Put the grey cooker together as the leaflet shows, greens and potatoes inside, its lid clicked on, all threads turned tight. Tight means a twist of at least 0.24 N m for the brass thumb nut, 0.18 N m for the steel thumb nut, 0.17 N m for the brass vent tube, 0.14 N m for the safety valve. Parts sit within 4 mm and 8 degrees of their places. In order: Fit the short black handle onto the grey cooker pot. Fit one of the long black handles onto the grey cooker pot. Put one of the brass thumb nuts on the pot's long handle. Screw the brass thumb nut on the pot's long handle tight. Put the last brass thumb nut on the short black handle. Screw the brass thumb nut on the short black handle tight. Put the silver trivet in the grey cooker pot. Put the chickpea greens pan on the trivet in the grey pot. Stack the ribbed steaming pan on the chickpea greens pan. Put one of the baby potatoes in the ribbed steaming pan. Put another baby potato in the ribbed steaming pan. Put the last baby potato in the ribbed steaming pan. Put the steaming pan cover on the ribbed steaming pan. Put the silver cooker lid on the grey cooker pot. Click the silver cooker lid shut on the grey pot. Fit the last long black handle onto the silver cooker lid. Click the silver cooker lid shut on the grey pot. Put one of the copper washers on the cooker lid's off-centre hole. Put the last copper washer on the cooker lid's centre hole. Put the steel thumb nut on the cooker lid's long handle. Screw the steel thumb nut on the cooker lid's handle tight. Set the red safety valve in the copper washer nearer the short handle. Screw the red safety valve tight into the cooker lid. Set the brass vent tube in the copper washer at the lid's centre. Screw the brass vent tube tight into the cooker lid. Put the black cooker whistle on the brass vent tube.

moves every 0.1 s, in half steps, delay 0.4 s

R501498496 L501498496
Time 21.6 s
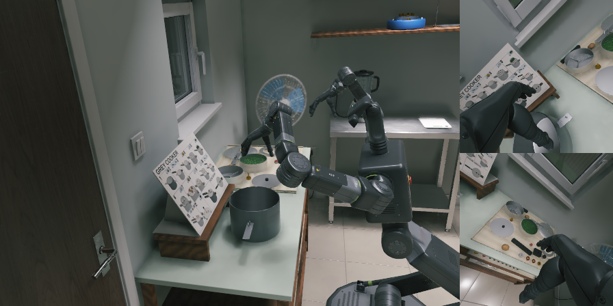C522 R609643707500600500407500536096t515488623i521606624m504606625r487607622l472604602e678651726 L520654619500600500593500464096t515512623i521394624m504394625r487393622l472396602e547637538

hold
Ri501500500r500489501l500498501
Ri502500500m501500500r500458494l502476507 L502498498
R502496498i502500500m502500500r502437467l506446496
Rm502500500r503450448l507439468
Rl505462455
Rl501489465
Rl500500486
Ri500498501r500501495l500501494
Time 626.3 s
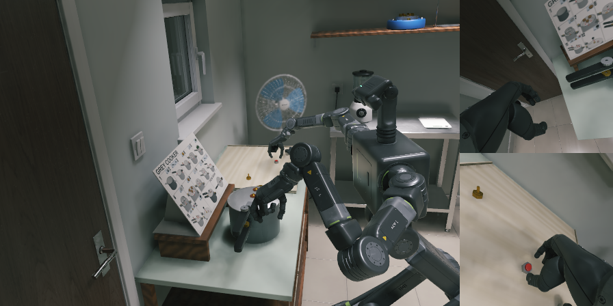C522 R551715751500600500405500530022t515521624i515572625m507544575r490540567l479539560e629646695 L521652490500600499600500505045t515483624i524424625m506423626r490459566l479461560e575655440

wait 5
R499498496
R499498494
hold
hold
hold
R501500496
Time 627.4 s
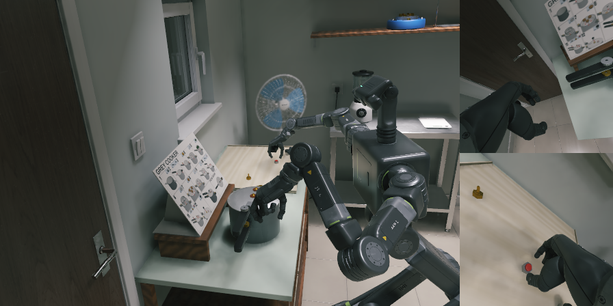C522 R551715751500600500405500530022t515521624i515572625m507544575r490540567l479539560e630646695 L522652490500600499600500505045t515483624i524424625m506423626r490459566l479461560e575655440

R501504496500498500500
R503506496
R501506496
R501508496
R501510496
R500508498
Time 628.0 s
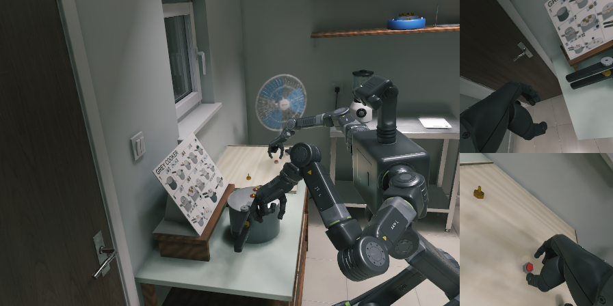C522 R551716750500600500404500529022t515521624i515572625m507544575r490540567l479539560e630646695 L522652490500600499600500505045t515483624i524424625m506423626r490459566l479461560e575655440

R500508498
R500508498
R500508498
R500508500
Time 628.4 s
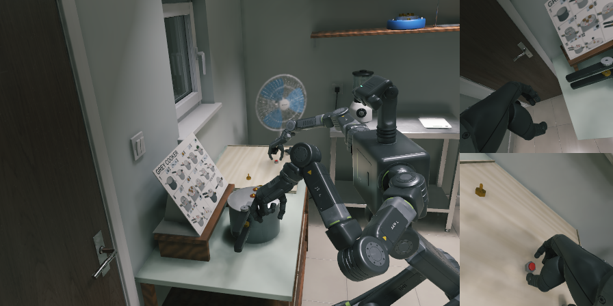C522 R551718750500600500404500529022t515521624i515572625m507544575r490541567l479539560e629646695 L522652490500600499600500505045t515483624i524424625m506423626r490459566l479461560e575655440

R500508498
R500504498
hold
R500498498
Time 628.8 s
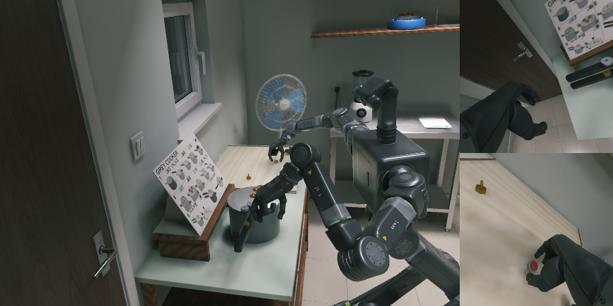C522 R551720750500600500404500529022t515521624i515572625m507544575r490540567l479539560e628646695 L522652490500600499600500505045t515483624i524424625m506423626r490459566l479461560e575655440

Rt500502500i500501501
Rt500508500i500496501
Rt500512500i500489500
Rt500503500i500494500
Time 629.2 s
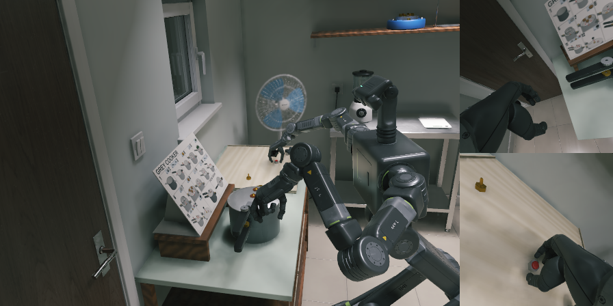C522 R551721750500600500404500529022t515521624i515572625m507544575r490540567l479539560e628646695 L522652490500600499600500505045t515483624i524424625m506423626r490459566l479461560e575655440

Rt501506498i501493498m500500499r500500499l500500499
Rt501510497i502489497m500500497r500500497l500500497
Rt501515496i502486496l501500497
Rm500500497r500500497
Rm500500497r500500497l501501497
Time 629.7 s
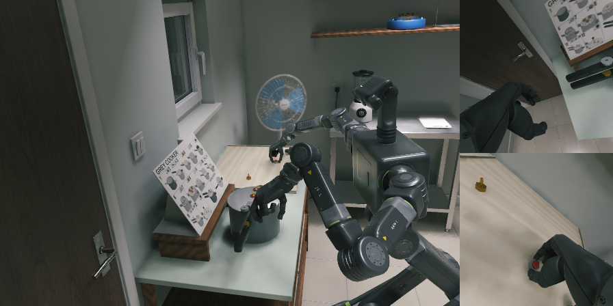C522 R551722750500600500404500529011t515529625i515566626m507544575r490540567l479539560e628646695 L522652490500600499600500505045t515483624i524424625m506423626r490459566l479461560e575655440

Rm500500497
Rm500500497r500500497l500500498
Rm500500497r499500497l500500498
R501492496
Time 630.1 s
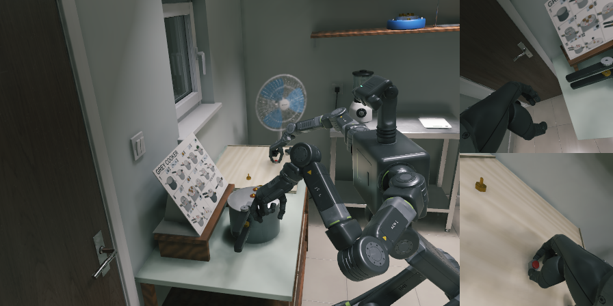C522 R551722750500600500404500529008t515531624i515564625m507544572r490540563l479539557e628646695 L522652490500600499600500505045t515483624i524424625m506423626r490459566l479461560e575655440

R499478494500498500500t502513496m500500497r500501497l500501498
R496464483500494500500
R488458454500484500500m500500497r500501498
R480460423500474500500m500501498r500501499l500501499
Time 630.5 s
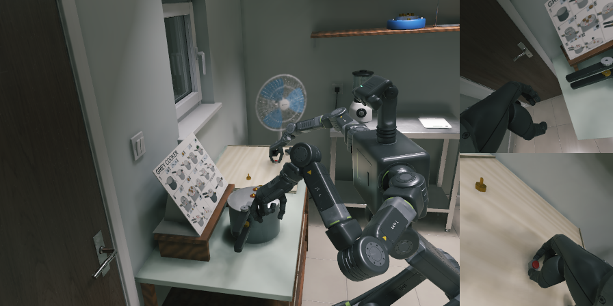C522 R551722750500600500404500529008t515531624i515564625m507544568r490540560l479540554e628646695 L522652490500600499600500505045t515483624i524424625m506423626r490459566l479461560e575655440

R475462402500466500500
R474466396500462498500
R474468394500462500500r499501499
R474468394498462500500
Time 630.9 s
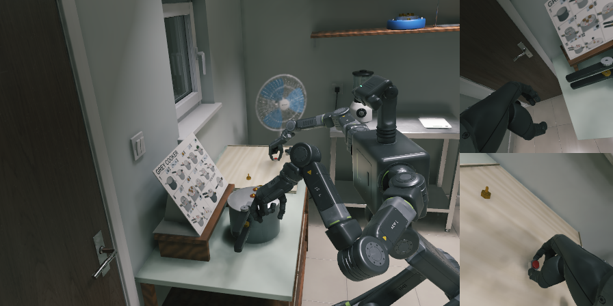C522 R550716746500600500403500524008t515531624i515564625m507544564r490541557l479541552e631646695 L522652490500600499600500505045t515483624i524424625m506423626r490459566l479461560e575655440

R474468392498462500500e504506501
R472466393498462500500
R472466393500462500500
R472468393500464500500
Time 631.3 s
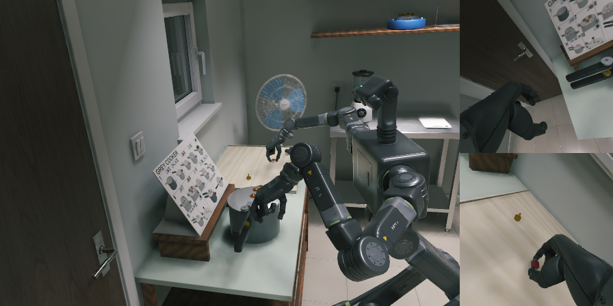C522 R545709726500600501400500499009t515531624i515564625m507545563r490542557l478541551e637645694 L522652490500600499600500505045t515483624i524424625m506423626r490459566l479461560e575655440

R472468391498464500500
R472468393498464500500
R472466393498462500500
R472466393500462500500
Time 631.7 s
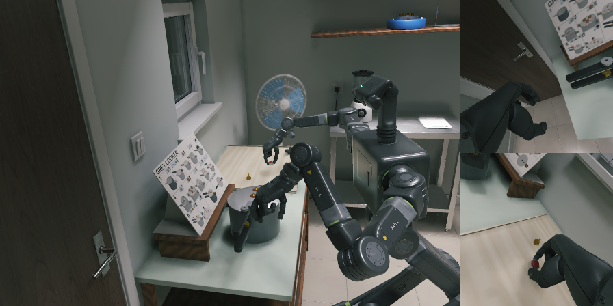C522 R540703704500600501404500472009t515531624i515564625m507545563r490543556l478542551e636645695 L522652490500600499600500505045t515483624i524424625m506423626r490459566l479461560e575655440

R474466394500462500500
R474468394500462500500
R474468394498462500500
R472466391498462500500
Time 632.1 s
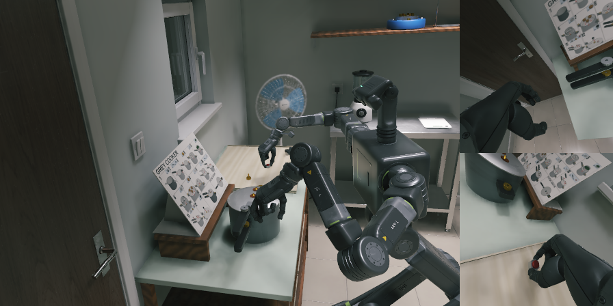C522 R534697682500600500415500448009t515531624i515564625m507545563r490543556l478542551e630645695 L522652490500600499600500505045t515483624i524424625m506423626r490459566l479461560e575655440

R472466391500464500500
R474468394500464500500e417486485
R474468394500464500500
R474466396500464500500
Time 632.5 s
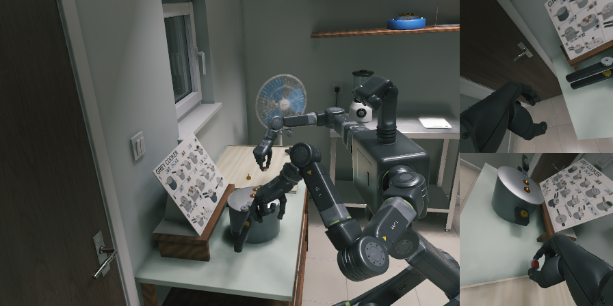C522 R529691660500600500432500427009t515531624i515564625m507545563r490543556l478542551e618644695 L521652490500600499600500505045t515483624i524424625m506423626r490459566l479461560e575655440

R474468394498462500500
R474468394498462500500
R474466394498462502500e408480449
R476468396500464502500e413478444
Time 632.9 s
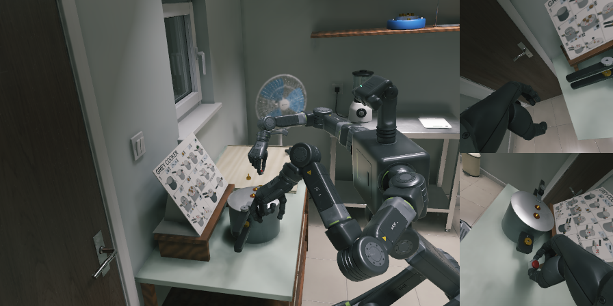C522 R523684638500600501453501412009t515531624i515564625m507545563r490543556l478542551e602642692 L521652490500600499600500505045t515483624i524424625m506423626r490459566l479461560e575655440

R477472402500466500500e418482438
R482482413500470500500t500512497i502487496e427490440
R489504444500480502500
R497520475
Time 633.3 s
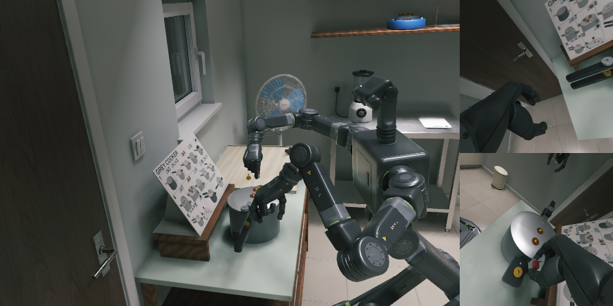C522 R517678617500600500479500402009t515531624i515564625m507545563r490543556l478542551e583639683 L521652490501600499600499505045t515483624i524424625m506423626r490459566l479461560e575655440

R501516496
R502506500498500500500
hold
R502498500500500500500
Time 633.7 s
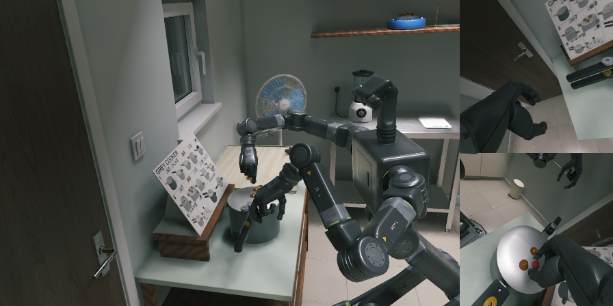C522 R513675599500600500499500400009t515531624i515564625m507545563r490543556l478542551e569636672 L521652490501600500600499505045t515483624i524424625m506423626r490459566l479461560e575655440

hold
hold
hold
hold
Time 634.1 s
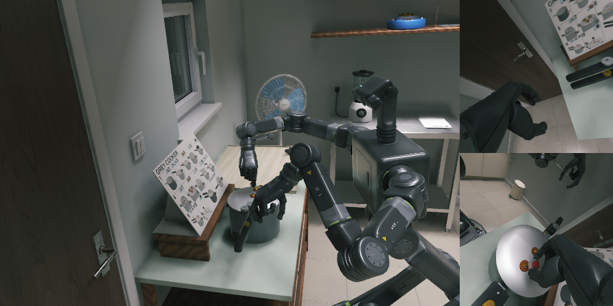C522 R513678599500600500500500400009t514531624i515564625m507545563r490543556l478542551e569638671 L521652490500600500600500505045t515483624i524424625m506423626r490459566l479461560e575655440

hold
hold
hold
Rt502513496
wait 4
R502498502
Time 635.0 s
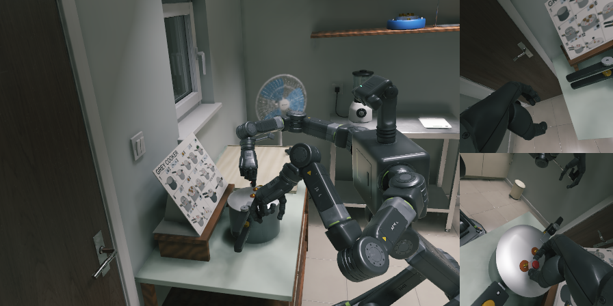C522 R513678599500600500500500400009t514531624i515564625m507545563r490543556l478542551e569638671 L521652490501600500600499505045t515483624i524424625m506423626r490459566l479461560e575655440

hold
hold
hold
R504498501
R508500501
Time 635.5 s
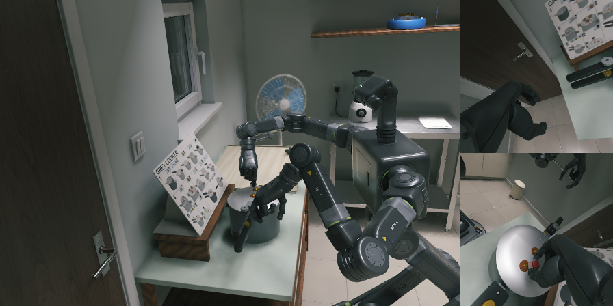C522 R513678599500600500500500400009t515531624i515564625m507545563r490543556l478542551e569638671 L521652490501600500600499505045t515483624i524424625m506423626r490459566l479461560e575655440

R512502502
R514502502
R512502500
R510504499
R506508501
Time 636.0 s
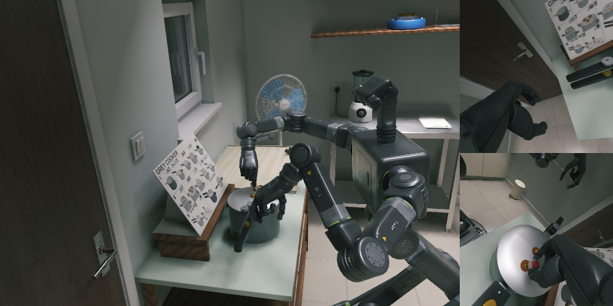C522 R514678599500600500500500400009t515531624i515564625m507545563r490543556l478542551e569638672 L521652490501600500600499505045t515483624i524424625m506423626r490459566l479461560e575655440

R504510501
R502510500
R502508500
R502508500
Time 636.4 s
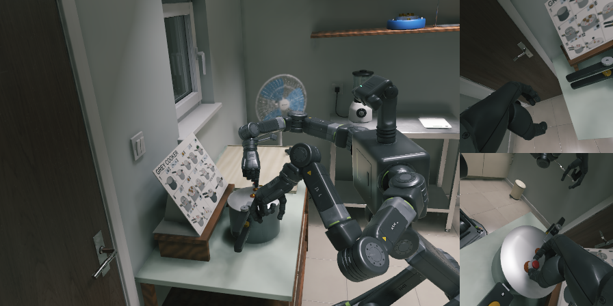C522 R516679599500600500500500400009t515531624i515564625m507545563r490543556l478542551e570638673 L521652490501600500600500505045t515483624i524424625m506423626r490459566l479461560e575655440

hold
hold
R502498502
hold
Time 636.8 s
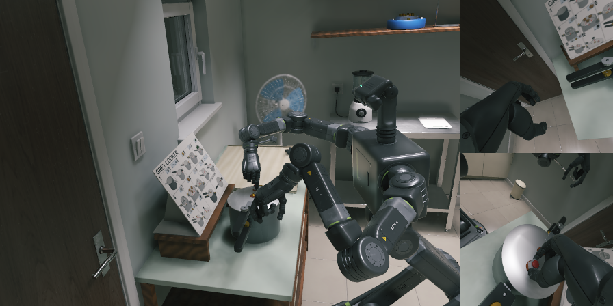C522 R516681599500600500500500400008t515531624i515564625m507545563r490543556l478542551e570639673 L521652490501600500600499505045t515483624i524424625m506423626r490459566l479461560e575655440

hold
hold
hold
hold
R502498502500516500500t501515495i502484495
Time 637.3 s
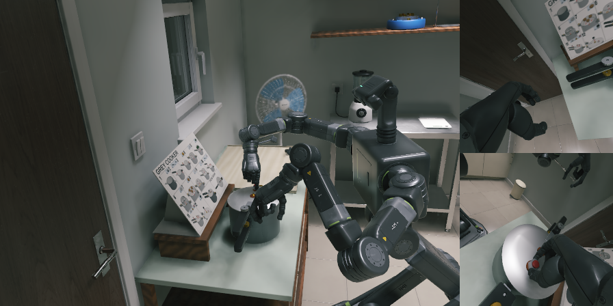C522 R516681599500600500500500400008t515531624i515565625m507545563r490543556l478542551e570640673 L521652490501600500600499505045t515483624i524424625m506423626r490459566l479461560e575655440

R502498502500534500500t502524491i504475490
R502498502500560500500t503525490i505474489e531482524
R502500502500580500500t503526490i505473489
R504498503500590502500
R506498503500590502500t505525490e524472513
R504500503500588500500
